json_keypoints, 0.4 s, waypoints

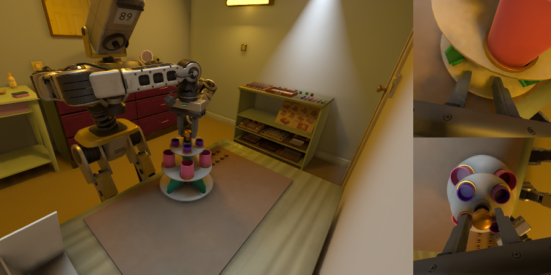R 461 18 238, 0 0 -100, -96 -26 0, 41. L 409 91 38, 52 -49 -70, -69 -72 0, 34. Base. Camera 883 -454 547, -52 72 -46, 79 61 6
{"right": {"points": [461.1, 17.8, 357.7, 490.1, 25.6, 237.6, 431.6, 9.6, 237.8]}, "left": {"points": [347.0, 150.4, 122.7, 390.0, 71.7, 38.4, 427.7, 111.1, 38.5]}, "base": [0.0, 0.0, 0.000]}

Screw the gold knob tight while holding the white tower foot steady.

{"right": {"points": [461.3, 18.3, 358.2, 472.8, 46.2, 238.1, 449.3, -9.7, 238.2]}, "left": {"points": [347.0, 150.5, 120.4, 390.0, 72.6, 35.4, 427.6, 112.1, 35.6]}}
